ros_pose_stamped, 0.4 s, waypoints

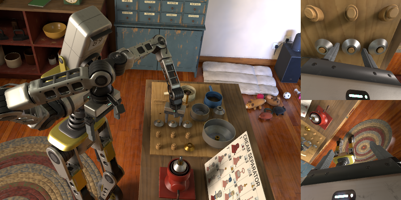R 354 -192 1330, 0 0 -100, 0 -100 0, 110. L 291 416 820, 0 0 -100, -94 -35 0, 68. Base. Camera 840 -676 2036, -41 63 -66, 82 57 4
right_pose: {position: {x: 0.3543, y: -0.1924, z: 1.3298}, orientation: {x: -1.000, y: 0.000, z: 0.000, w: 0.000}}
right_gripper: {position: 0.1100}
left_pose: {position: {x: 0.2913, y: 0.4155, z: 0.8201}, orientation: {x: -0.821, y: 0.570, z: 0.000, w: 0.000}}
left_gripper: {position: 0.0680}
base: {forward: 0.0000, left: 0.0000, turn_left: 0.000}

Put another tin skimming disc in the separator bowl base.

right_pose: {position: {x: 0.3542, y: -0.1924, z: 1.3298}, orientation: {x: -1.000, y: 0.000, z: 0.000, w: 0.000}}
left_pose: {position: {x: 0.2912, y: 0.4152, z: 0.8140}, orientation: {x: -0.822, y: 0.570, z: -0.001, w: 0.001}}
